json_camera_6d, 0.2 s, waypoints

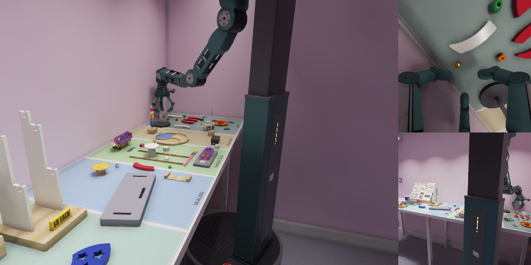R -225 -133 1684, 1 97 23, 26 22 -94, 55, tips 0 -35 140, 31 18 142, -31 18 142. Base. Camera 428, 3 -95 -30
{"arm": {"position": [-0.225, -0.133, 1.684], "rotation": [0.965, -0.073, 0.250, 0.260, 0.217, -0.941], "gripper": 0.055, "thumb": [0.000, -0.035, 0.140], "index": [0.031, 0.018, 0.142], "middle": [-0.031, 0.018, 0.142]}, "base": [0.000, 0.000, 0.000]}

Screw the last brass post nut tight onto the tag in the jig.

{"arm": {"position": [-0.226, -0.132, 1.693], "rotation": [0.969, -0.062, 0.240, 0.248, 0.249, -0.936], "gripper": 0.042, "thumb": [0.000, -0.026, 0.136], "index": [0.024, 0.014, 0.136], "middle": [-0.025, 0.014, 0.136]}, "base": [0.000, 0.000, 0.001]}
